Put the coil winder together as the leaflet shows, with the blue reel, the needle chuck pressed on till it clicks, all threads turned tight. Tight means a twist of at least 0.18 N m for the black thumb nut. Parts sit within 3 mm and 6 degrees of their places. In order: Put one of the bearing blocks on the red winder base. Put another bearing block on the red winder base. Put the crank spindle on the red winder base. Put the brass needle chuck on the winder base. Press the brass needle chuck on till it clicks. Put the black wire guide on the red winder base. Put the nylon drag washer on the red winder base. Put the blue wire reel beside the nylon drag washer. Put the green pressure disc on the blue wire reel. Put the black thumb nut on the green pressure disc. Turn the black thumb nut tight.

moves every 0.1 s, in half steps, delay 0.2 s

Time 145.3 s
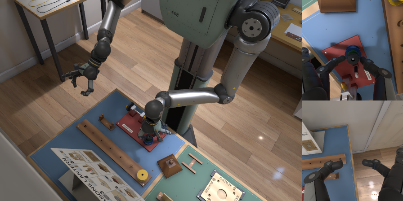C553 R430716416451571450429500570043t500469629i523602629m500529630r477602629e468665535 L521747374500600499415500447036t500528645i523398629m500474646r477398630e601690404

hold
hold
Lt500498500m500501500
Lt500494500m500505500
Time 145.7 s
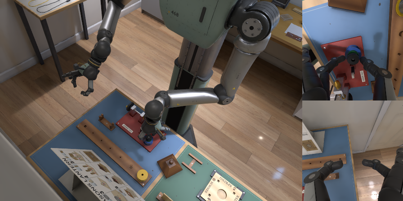C553 R431716416451571450429500570043t500469629i523602629m500529630r477602629e468665535 L521747374500600499417500444036t500528645i523398629m500474646r477398630e601690404

hold
Lt500494500m500505500
Lt500499500m500505500
Lm500505500
Lt500494498m500507498
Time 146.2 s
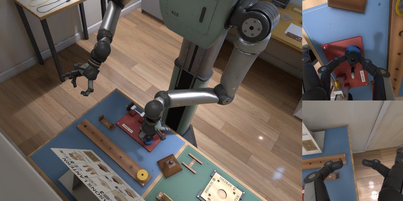C553 R430716416451571450429500570043t500469629i523602629m500529630r477602629e468665535 L521747374500600499417500445028t500524645i523398629m500478646r477398630e601690404

Lt500483494i500505504m500521491r500504503
Lt500473488i500506505m500534482r500506505
Lt500471487i500506505m500537479r500506505
L503498501500508500500i500506505m500537479r500506505
L503498501500550500500i500506505r500506505
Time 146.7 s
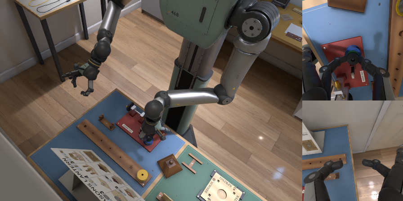C553 R430716416451571450429500570043t500469629i523602629m500529630r477602629e468665535 L521747374500600499417500445023t500522645i523402633m500481646r477402633e601690404

L503498501500594500500i500507505r500507505
L503498501501612502500i500507504r500507504
L503498501501618502500i500506504r500504503
L503498501501620502500i500506504r500505503
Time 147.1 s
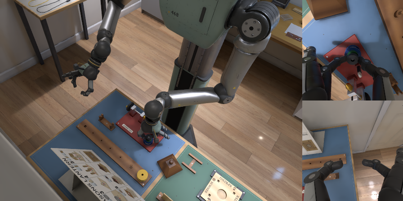C553 R431716416451571450429500570043t500469629i523602629m500529630r477602629e468665535 L521747374501600499401501489022t500521645i523409638m500481646r477409639e601690406

L503498501500618500500i500507504r500505503
L502498499500616500500i500504502r500502501
L502498499501618502500m500538479r500502501
L503498501501616502500i500501500r500502501
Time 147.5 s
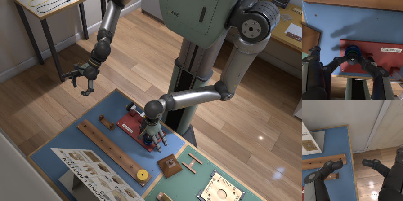C553 R431716416451571450429500570043t500469629i523602629m500529630r477602629e468665535 L521747374501600499430501571022t500521645i523417643m500481646r477415642e603691410

L503498501501618502500i500502501e488500525
L502498499503618501500
L503498501503618501500i500503501r500502501
L501498502500616500500
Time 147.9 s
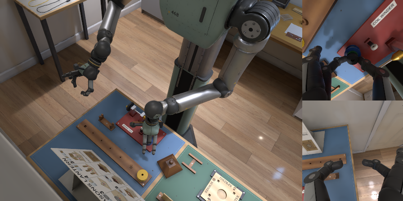C553 R431716416451571450429500570043t500469629i523602629m500529630r477602629e468665535 L521747374501600499512501599022t500521645i523419644m500481646r477417643e602691415

L501498502500618500500
L503498501501618502500
L501498502503616501500
L501498502502618499500
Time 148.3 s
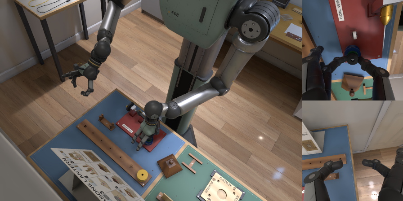C553 R431716416451571450429500570043t500469629i523602629m500529630r477602629e468665535 L521747374500600499590500543022t500521645i523421645m500481646r477418644e598691418

L501498502500618500500
L501498502500616500500
L501498502502610499500
L501498502502568499500
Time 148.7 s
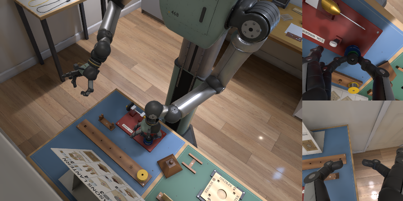C553 R431716416451571450429500570043t500469629i523602629m500529630r477602629e468665535 L521747374500600499594500467022t500521645i523421645m500481646r477418644e594690419

L501498502500522500500
hold
hold
Lt500486495m500521492
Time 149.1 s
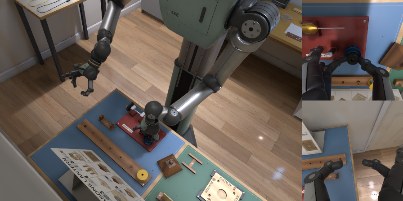C553 R431716416451571450429500570043t500469629i523602629m500529630r477602629e468665535 L521747374500600499572499431022t500521645i523421645m500481646r477418644e590690420

L503498501500496500500t500501500m500501500
Lm500499500e491500500
L503498501500496500500
L503498501500496500500t500500499
L503498501500488500500m500499500
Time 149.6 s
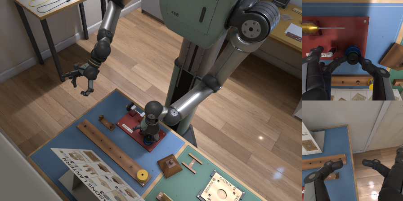C553 R431716416451571450429500570043t500469629i523602629m500529630r477602629e468665535 L521747374500600499573500432027t500523645i523421645m500479647r477418644e589690420

L503500501500448500500t500504500i500498499m500496500r500499499
L503500501500404500500t500505500i500488494m500494500r500489493
L504498500500384500500i500483490m500496500r500484490
L502498499500384500500t500502500i500484490r500487491
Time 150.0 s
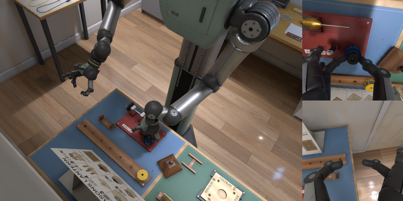C553 R430716416451571450429500570043t500469629i523602629m500529630r477602629e468665535 L521747374500600500589499455031t500525645i523421644m500477646r477418644e592690420

L502500499499382498500i500488491r500489492
L502498499497384499500i500491493r500493494
L504498500498384501500
L504500500498382501500r500498498
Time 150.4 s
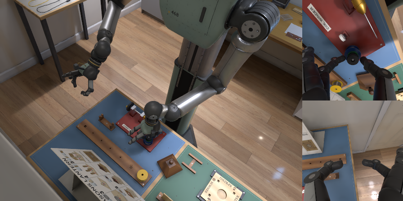C553 R431716416451571450429500570043t500469629i523602629m500529630r477602629e468665535 L521747374501600500591499541036t500528645i523402633m500474646r477401633e597691418

L503500501498382501500r500497497
L503498501498382501500i500499499
L503498501498386501500
L502498499500384500500
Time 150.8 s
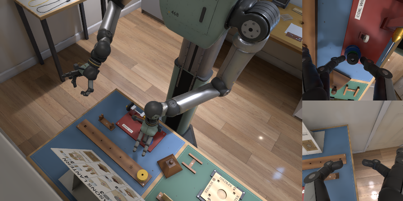C553 R431716416451571450429500570043t500469629i523602629m500529630r477602629e468665535 L521747374501600499535500594036t500528645i523398630m500474646r477400632e601691416

L503498501500384500500
L503500501500384500500
L503500501498384501500
L503498501497382499500
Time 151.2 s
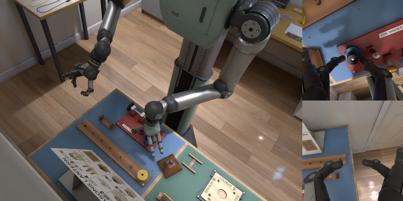C553 R431716416451571450429500570043t500469629i523602629m500529630r477602629e468665535 L521747374501600500450500586036t500528645i523397629m500474646r477400632e602691413

L503498501499382498500e497498481
L502498499500384500500
L501500502500384500500
L503500501500392500500
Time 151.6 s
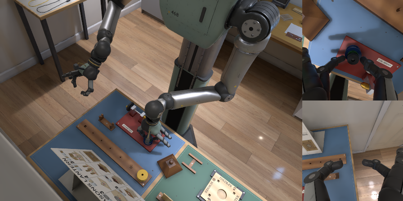C553 R431716416451571450429500570043t500469629i523602629m500529630r477602629e468665535 L521747374501600499401501515036t500528645i523397629m500474646r477400632e603691409

L503498501500434500500
L503498501500478500500
hold
hold
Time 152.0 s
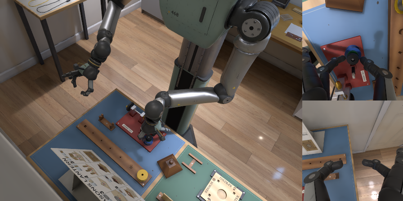C553 R430716416451571450429500570043t500469629i523602629m500529630r477602629e468665535 L521747374500600500417500444036t500528645i523397629m500474646r477400632e601690405

Lt500498500m500501500r500497497
Lt500495500m500505500
hold
Lt500495500m500505500
Lt500495500m500505500
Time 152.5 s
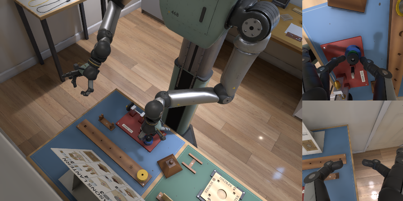C553 R431716416451571450429500570043t500469629i523602629m500529630r477602629e468665535 L521747374500600500417500444034t500527645i523397629m500475646r477401632e601690405

Lt500499500m500501500
Lt500490497i500503502m500515495r500498498
Lt500481492i500506505m500529486r500501501
L503500501500508500500t500473487i500506505m500539478r500504503
L503498501500550500500t500474488i500506505m500537479r500506504
L504498498500594500500t500474488i500506505m500538479r500506505
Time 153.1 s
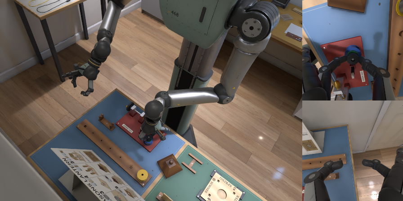C553 R431716416451571450429500570043t500469629i523602629m500529630r477602629e468665535 L521747374500600500417500444025t500523645i523400631m500480646r477402633e601690405

L503498501500614500500i500507505r500507504
L503498501501618502500i500507504r500507504
L502498499501618502500i500507504r500507504
L502498499501618502500i500507504r500507504
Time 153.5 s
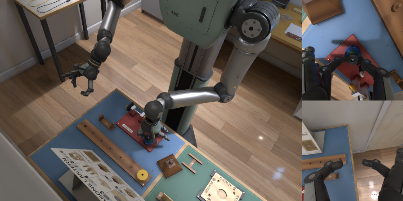C553 R430716416451571450429500570043t500469629i523602629m500529630r477602629e468665535 L521747374501600499400501500023t500522644i523407637m500481646r477408638e602691408

L502498499501618502500i500507504r500507504
L503498501501618502500i500507504r500506503
L503498501501618502500i500507503r500504502
L502498499500620500500
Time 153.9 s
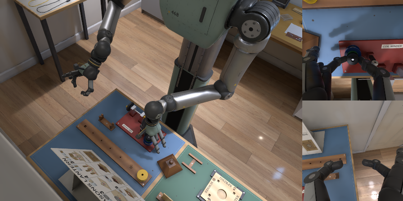C553 R431716416451571450429500570043t500469629i523602629m500529630r477602629e468665535 L521747374501600500447501584023t500521644i523417642m500481646r477418643e602691413

L503498501500620500500
L503498501501618502500
L503498501503616501500
L503498501502618499500
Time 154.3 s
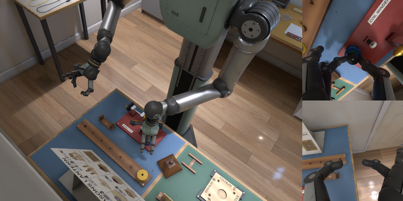C553 R431716416451571450429500570043t500469629i523602629m500529630r477602629e468665535 L521747374501600499523501597023t500521644i523422645m500481646r477421645e601691415

L501498502500620500500e471500514
L503498501501618502500r500501500
L503498501502618499500
L503498501502618499500
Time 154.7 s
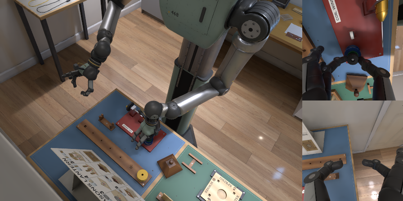C553 R431716416451571450429500570043t500469629i523602629m500529630r477602629e468665535 L521747374500600499594500533023t500521644i523422645m500481646r477421645e596691419

L503498501502618499500
L503498501500610500500
L503498501500570500500
hold
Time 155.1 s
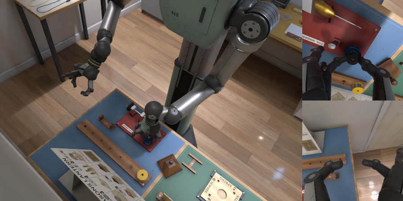C553 R430716416451571450429500570043t500469629i523602629m500529630r477602629e468665535 L521747374500600499590500457023t500521644i523422645m500481646r477422645e591690420

hold
hold
Lt500486495m500521492
L503498501500498500500t500499500m500501500
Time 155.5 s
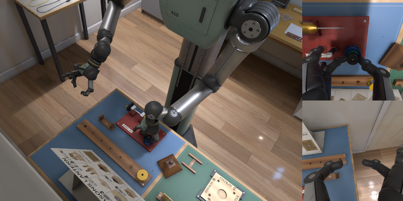C553 R431716416451571450429500570043t500469629i523602629m500529630r477602629e468665535 L521747374500600499573499432023t500521644i523422645m500481646r477422645e589690420

L503498501500496500500t500501500m500499500
hold
L503498501500498500500t500501499
L503498501500490500500i500498499m500499500r500498499
L503498501500450500500t500503500m500497500
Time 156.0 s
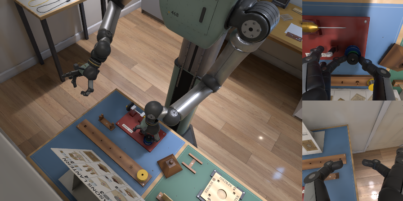C553 R431716416451571450429500570043t500469629i523602629m500529630r477602629e468665535 L521747374500600500574499433028t500524645i523422645m500479646r477422645e589690420

L503500501500410500500t500503500
L504500500500392500500
L502498499498388501500i500490495m500498500r500490495
L502498499498388501500i500487493r500487492
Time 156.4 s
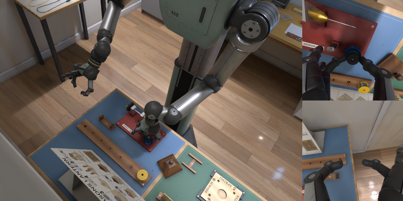C553 R430716416451571450429500570043t500469629i523602629m500529630r477602629e468665535 L521747374501600500593499463032t500526644i523421644m500477646r477421644e592690420

L502498499500388500500i500483490r500486492
L503498501500388500500i500486490m500499500r500488492
L503500501498390501500i500490492r500491494
L504500500498390501500i500494495r500493494
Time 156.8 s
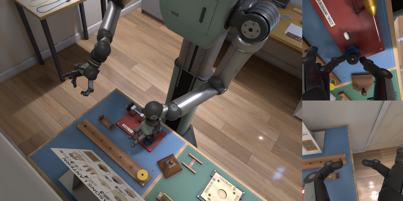C553 R431716416451571450429500570043t500469629i523602629m500529630r477602629e468665535 L521747374501600500583499556035t500527644i523406636m500475646r477407637e598691418

L504498500500388500500t500501501i500496497r500495496
L503498501500390500500
L502498499497390499500
L503500501497390499500
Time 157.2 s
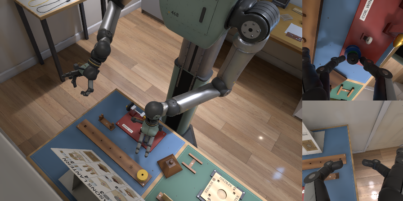C553 R431716416451571450429500570043t500469629i523602629m500529630r477602629e468665535 L521747374500600500513500599036t500528645i523397629m500474646r477398630e601691415

L503500501500388500500
L503498501500388500500
L503498501500388500500
L503500501500390500500e498498488
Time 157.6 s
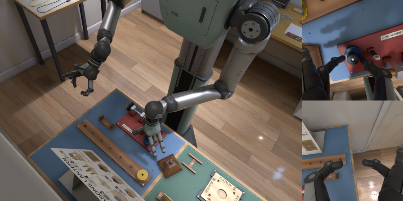C553 R431716416451571450429500570043t500469629i523602629m500529630r477602629e468665535 L521747374501600500443501582037t500528645i523397629m500474646r477398629e603691412

L502500499497388499500
L502498499497388499500
L503498501500390500500
L501498502500388500500
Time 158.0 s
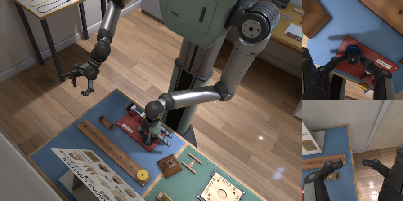C553 R431716416451571450429500570043t500469629i523602629m500529630r477602629e468665535 L521747374500600499401500510037t500528645i523397629m500474646r477398629e602691409

L501498502500396500500
L503500501500434500500
hold
hold
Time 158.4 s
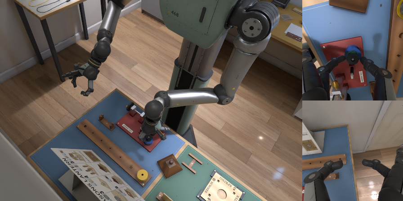C553 R431716416451571450429500570043t500469629i523602629m500529630r477602629e468665535 L521747374500600499425500434037t500528645i523397629m500474646r477398629e600690404

hold
L502498499500500500500t500496500m500503500
Lt500494500m500505500
hold
